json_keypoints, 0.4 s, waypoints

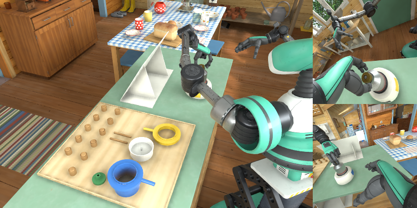R 636 -200 201, -28 71 -65, 92 39 4, 96, tips 15 -12 123, 21 106 124, 4 106 125, -13 107 122, -28 104 102. L 632 78 177, -1 1 -100, 15 99 1, 41, tips 15 -18 124, 24 -73 125, 6 -74 126, -10 -42 60, -22 -40 55. Base. Camera -385 715 858, 73 -27 -63, -35 -94 0
{"right": {"points": [669.4, -285.2, 279.3, 583.0, -222.9, 199.2, 689.7, -177.6, 203.4], "thumb": [15.0, -12.0, 123.1], "index": [21.1, 105.7, 124.2], "middle": [4.0, 106.2, 125.3], "ring": [-12.5, 106.7, 121.6], "little": [-28.1, 104.4, 102.2]}, "left": {"points": [632.3, 77.4, 297.4, 636.2, 108.4, 177.7, 626.9, 48.3, 177.2], "thumb": [14.6, -17.9, 124.0], "index": [24.0, -73.3, 125.4], "middle": [5.6, -74.2, 125.5], "ring": [-10.1, -41.6, 60.0], "little": [-21.5, -40.0, 54.6]}, "base": [0.0, 0.0, 0.000]}

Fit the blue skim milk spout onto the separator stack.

{"right": {"points": [669.3, -285.0, 279.4, 582.9, -222.7, 199.3, 689.6, -177.4, 203.4], "thumb": [14.9, -11.9, 123.1]}, "left": {"points": [632.7, 77.5, 306.9, 636.4, 108.1, 187.1, 627.2, 48.9, 186.7], "thumb": [14.8, -19.4, 124.0], "index": [24.0, -73.6, 125.5], "middle": [5.8, -74.0, 125.8], "ring": [-10.0, -40.6, 65.9], "little": [-21.3, -39.6, 59.7]}, "base": [0.2, 0.0, 0.000]}
